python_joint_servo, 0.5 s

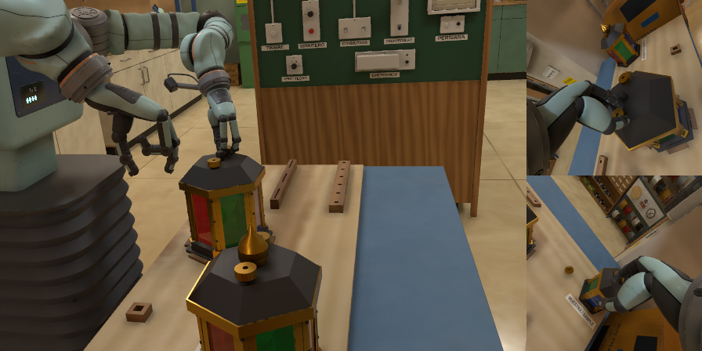R joints 119 100 -115 130 -121 55 -142, 434 -300 287, 1 0 -100, 99 16 1, 21, tips 13 17 104, 13 63 105, 5 37 62. L joints 77 54 -72 121 78 -66 58, 427 38 200, 1 0 -100, -64 77 -1, 12, tips 20 -24 104, 22 -48 105, 4 -49 104. Torso joints 289. Base. Camera 720 -859 491, -23 91 -35, 97 21 -8
right.servo_j([2.073, 1.738, -2.015, 2.269, -2.114, 0.959, -2.482])
right.gripper.move(0.021)
right.move_thumb(0.013, 0.017, 0.104)
right.move_index(0.013, 0.063, 0.105)
right.move_middle(0.005, 0.037, 0.062)
left.servo_j([1.341, 0.941, -1.257, 2.113, 1.362, -1.143, 1.019])
left.gripper.move(0.012)
left.move_thumb(0.020, -0.024, 0.104)
left.move_index(0.022, -0.048, 0.105)
left.move_middle(0.004, -0.049, 0.104)
torso.move(0.289)
base.move(0.000, 0.000, 0.000)

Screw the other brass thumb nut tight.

right.servo_j([2.072, 1.736, -2.015, 2.267, -2.114, 0.959, -2.481])
right.move_thumb(0.013, 0.016, 0.104)
left.servo_j([1.337, 0.953, -1.250, 2.075, 1.456, -1.067, 0.790])
left.gripper.move(0.000)
left.move_thumb(0.005, -0.050, 0.092)
left.move_index(0.017, -0.032, 0.098)
left.move_middle(0.004, -0.037, 0.098)
